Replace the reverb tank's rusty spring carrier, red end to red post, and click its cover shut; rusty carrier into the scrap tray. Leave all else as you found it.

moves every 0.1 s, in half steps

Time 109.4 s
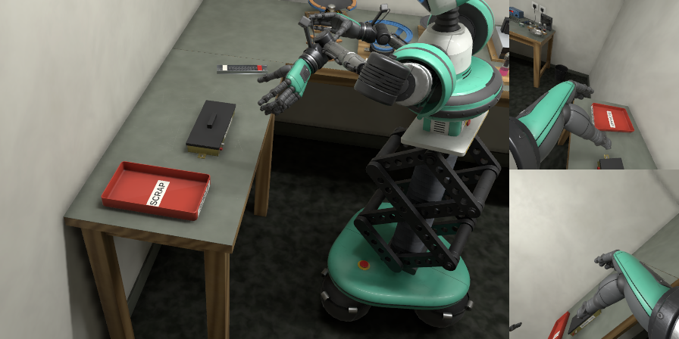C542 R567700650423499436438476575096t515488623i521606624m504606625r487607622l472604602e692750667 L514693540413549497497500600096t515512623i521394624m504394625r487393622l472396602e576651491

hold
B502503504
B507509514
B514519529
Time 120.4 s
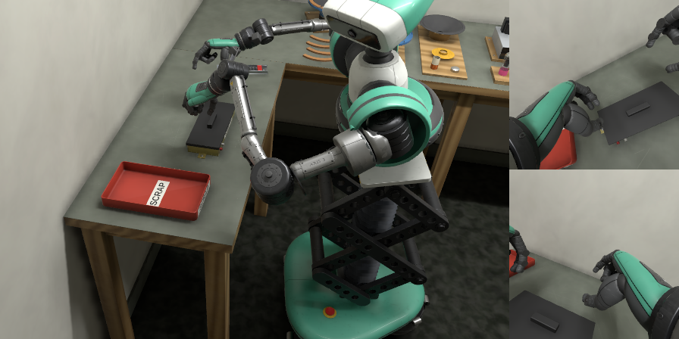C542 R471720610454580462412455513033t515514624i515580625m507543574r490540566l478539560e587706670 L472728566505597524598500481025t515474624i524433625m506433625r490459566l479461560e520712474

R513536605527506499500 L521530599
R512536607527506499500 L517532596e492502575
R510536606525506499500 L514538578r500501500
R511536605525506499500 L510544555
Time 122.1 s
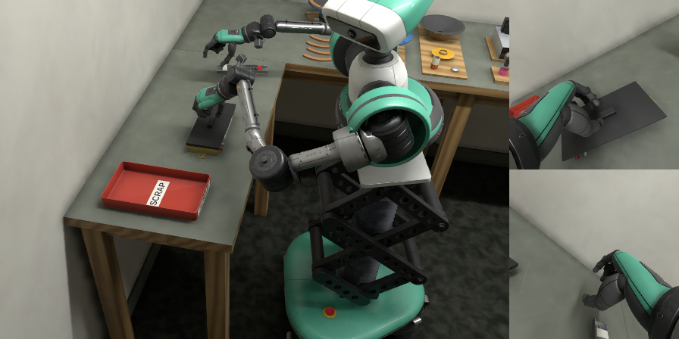C542 R475736658453588501412453502033t515513624i515580625m507543574r490540566l478539560e603711667 L476747589505597524598500481026t515474624i523433625m506433625r490460566l479461560e521718492

L503520505
L501520502
L501518502t500497500i500501501m500503500
L500516500t500495500i500503501m500505500
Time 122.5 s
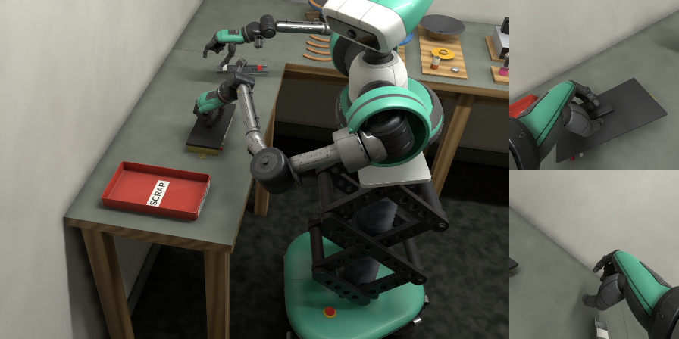C542 R475736658453588501412453502033t515513624i515580625m507543574r490540566l478539560e603711667 L477751590505597524598500481024t515473624i523433626m506434625r490460566l479461560e521720492

L500514500t500495500i500504500
Lt500495500i500506500m500505500
Lt500496500i500506500m500505500
Lt500501500i500505500
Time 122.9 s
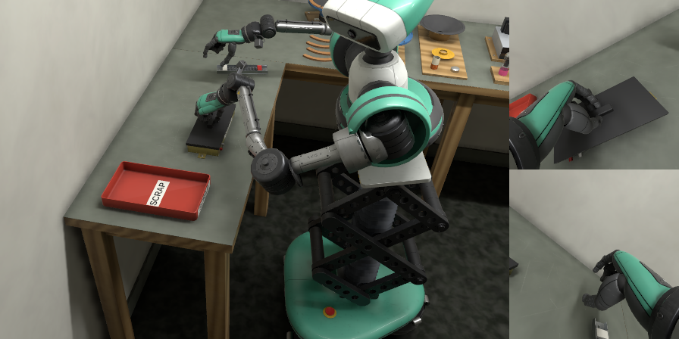C542 R475736658453588501412453502033t515513624i515580625m507543574r490540566l478539560e603711667 L477752590505597524598500481014t515469625i524440626m506440626r490460566l479461560e522720492

Lt500501500i500506500m500505500
L502502501499500498500t501488497i499506498m500505498
Lt504466485i497515493m499514492r500500498l500499498
Lt507450470i495524487m499522486r500500497l501500497
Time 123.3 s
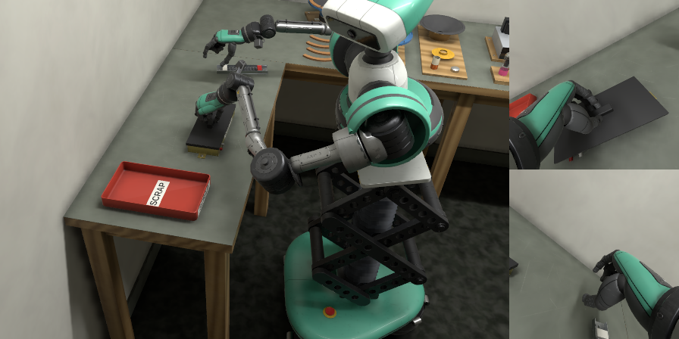C542 R475737658453588501412453502033t515513624i515580625m507543574r490540566l478539560e603711667 L477752590505597523598499481010t515467624i523442625m506441625r490460565l479461559e522720492

L502502499t509448464i495528485m499525484r500500497l501500497
L501500498t509449465m499526484r500500497l501499497
L500496500t507453470i495526487m499524486r500500497l501500497
L500492500500500500500t508450465i494529485m499526484r500500497l500500498
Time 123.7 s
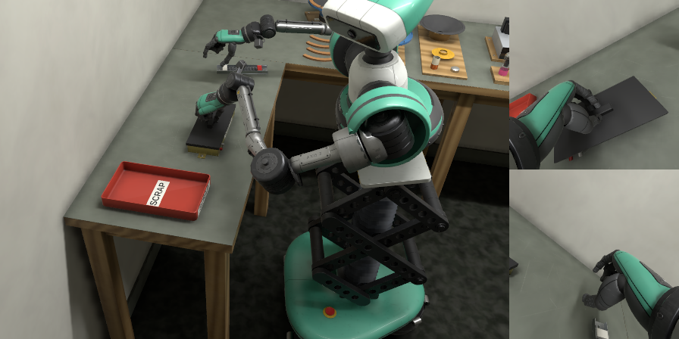C542 R475736658453588501412453502033t515513624i515580625m507543574r490540566l478539560e603711667 L477752590505597523598499481009t515466624i523442625m506441625r490460561l479461555e522720492

L500486500t507454471i495526487m498523486r500500497l500500498
L500482500t506460478i496523490m498520489r500499497l500500498
L500476500t507455473i495525488m498523487l500499498
L502472501t507451468i494527486m497525485r500499498l500499498
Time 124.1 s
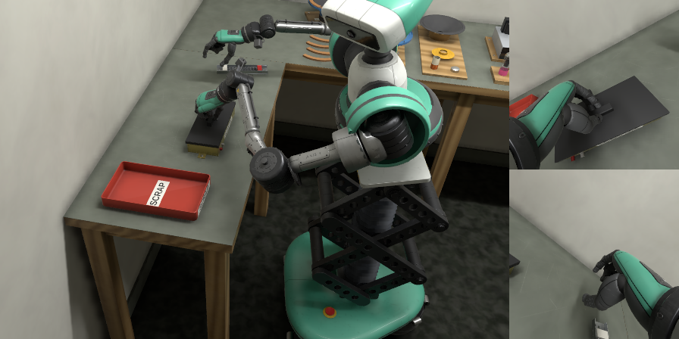C542 R475736658453588501412453502033t515513624i515580625m507543574r490540566l478539560e603711667 L476749590505597524598500481009t516466624i524442626m508442625r490460558l479460552e521720492

L504480499t508449465i494528484m496526484
L500486500t506454471i495526486m497523486r500499498l500499499e494488498
L498486499t505460478i496522489m498519489l500499499
L498488499t506457475i496524489m498521488r499499499
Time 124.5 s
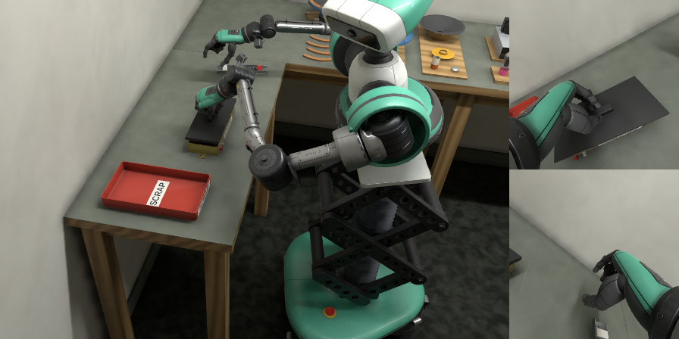C542 R475737658453588501412453502033t515513624i515580625m507543574r490540566l478539560e603711667 L477747590505597523598499481009t516466624i525442625m508442625r490459556l478459551e520718492

Lt507453470i494526487m497523486r499498499l500499499
Lt508449465i493528485m496526484
hold
hold
L502490499t507454471i495525487m498523486
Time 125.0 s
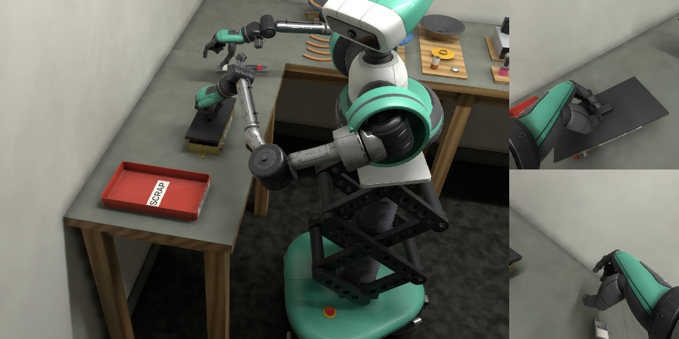C542 R475736658453588501412453502033t515513624i515580625m507543574r490540566l478539560e603711667 L477746590505597523598499481009t516466624i524442626m507442625r490457555l478458550e520717492

L502480499t505460478i495522490m498520489
L500466494t504467484i497518492m499516492
R500500500502500501500 L498458483499500502500t503473489i497515494m500513494
R500500492 L497462458501498504500t503475490i495512495m499512494
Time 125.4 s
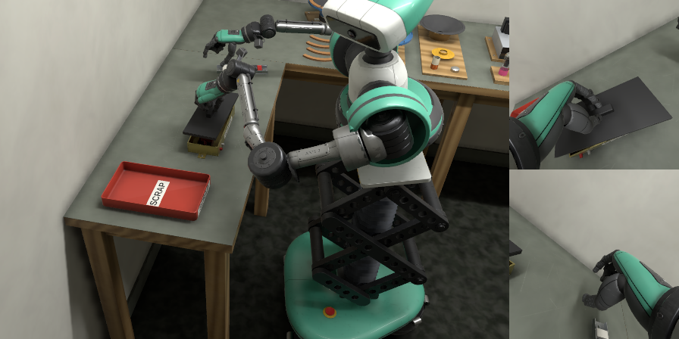C542 R475737659453588501412453502033t515513624i515580625m507543574r490540566l478539560e603711667 L477740589505597523598500481010t516466624i526442625m508441625r490457555l478458550e519715491

R501502482503502503500 L494472430500496506500t502477491i496511495m498511494
R503502466509506505500 L493484405502494509500t502479492i497511496m498511495e509504413
R502504449513508506500 L490490392501492511500t502480493m499510495e517504399
R503508426516512509500 L490494385501492513500t503481493i498510496e526504397
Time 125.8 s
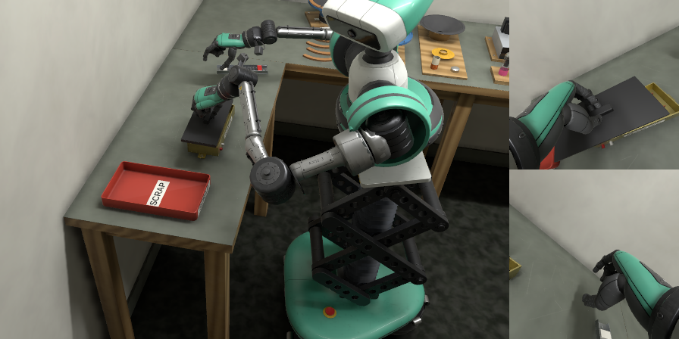C542 R475737652451587507413451502033t515513624i515580625m507543574r490540566l478539560e603715665 L475736571498597525599506485011t515467624i524441626m506441625r490457555l478458550e521716475

R504512410520514512500 L489494387501494513500t502482494m500509496e534504399
R501510397522516510500 L491494388501494511500e539500401
R500508392524516504500 L491494388501492511500i498510497e545496402
R499508390522516494500e417564461 L491494388501492511500i498509497m499508496e553490405
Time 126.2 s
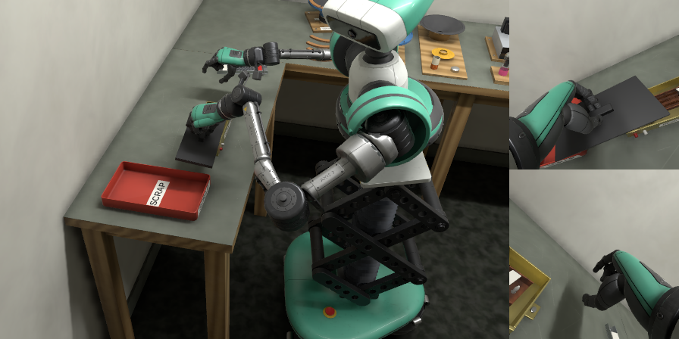C542 R476739633448581525417445504033t515513624i515580625m507543574r490540566l478539560e597729658 L473735548488596525598515490011t515467624i524442625m507441625r490457555l478458550e529716455

R497510389521516483500e396566447 L491494388501494511500
R495510387519516470500 L489494387499494510500t502482494
R495510387515516461500 L491496388499494510500
R495508389511514451500 L491494390501492511500
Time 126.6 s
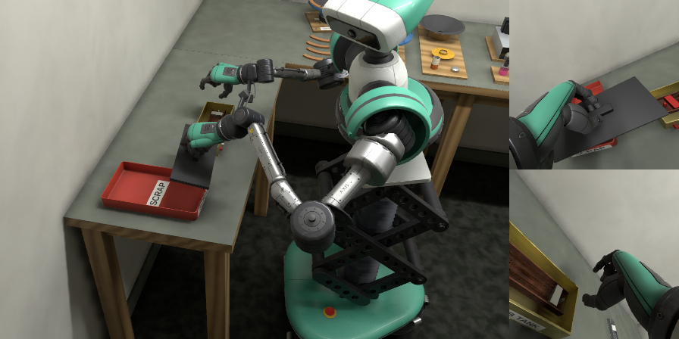C542 R476741612466585541409460509033t515513624i515580625m507543574r490540566l478539560e573742644 L470734525479595525597523494011t516467624i524442625m506441625r490457555l478458550e543712436

R495508395508514446500 L489494389501492511500
R496512408508514448500 L489492389501494511500
R496518422508512456500e422500392 L491494390501494513500
R500528448504508470500e464506420 L491494388501492513500
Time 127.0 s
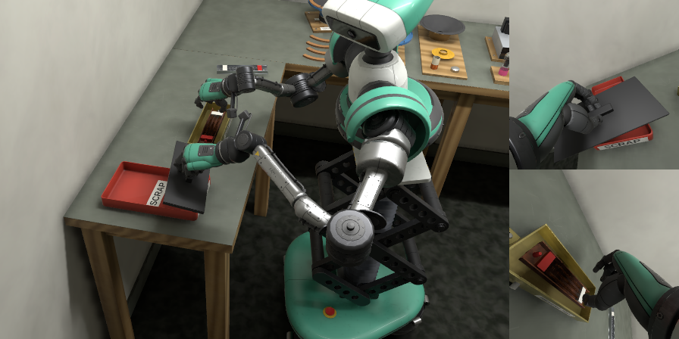C542 R476744593501587549402492517033t515513624i515580625m507543574r490540566l478539560e549744621 L468733502470592525595531500011t516467624i524442625m506441625r490457555l478458550e560704423

R502534471501504482500 L491494390501492511500
R503532490 L491492390501492511500
R501522498 L490494392501494511500
R499512502 L491494394501494511500
